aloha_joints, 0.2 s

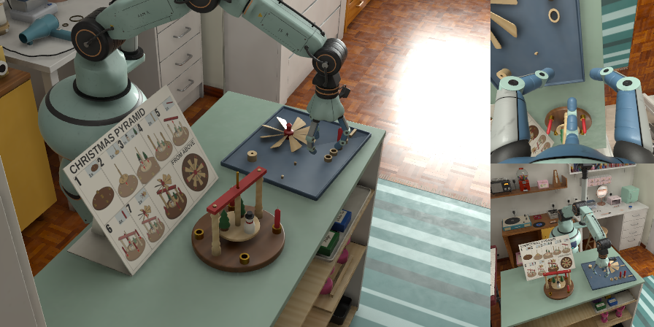R joints -6 49 63 -1 62 50, 631 63 135, 0 0 -100, 72 -69 0, 62, tips 0 -39 146, 33 20 147, -34 19 147. Torso joints 300. Base. Camera 1097 -1313 1114, -36 72 -59, 89 45 0
[-0.100, 0.862, 1.100, -0.015, 1.075, 0.867, 0.44, 0.000, -0.039, 0.146, 0.033, 0.020, 0.147, -0.034, 0.019, 0.147, 0.300, 0.000, 0.000, 0.000]

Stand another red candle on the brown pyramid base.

[-0.184, 0.891, 1.057, -0.025, 1.091, 0.894, 0.44, 0.000, -0.039, 0.146, 0.034, 0.020, 0.147, -0.034, 0.019, 0.147, 0.300, 0.000, 0.000, 0.000]
